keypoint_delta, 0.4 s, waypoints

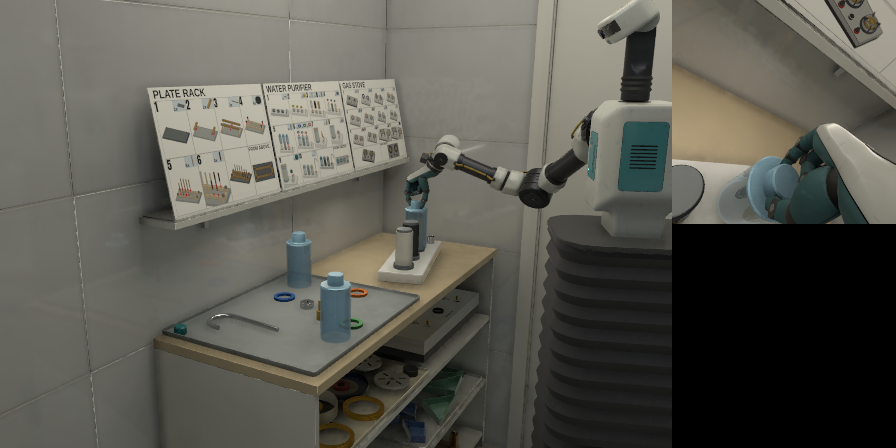R 275 449 2153, -1 100 -1, -72 0 69, 19, tips 16 25 124, 15 73 125, 7 44 64, -10 41 57, -22 41 52. Base. Camera 654, 0 24 97, 100 0 0

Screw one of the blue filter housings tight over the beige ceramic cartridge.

R501502501472499503532499498t501514497i502482496m500501499r500500500l500500500 B500500500
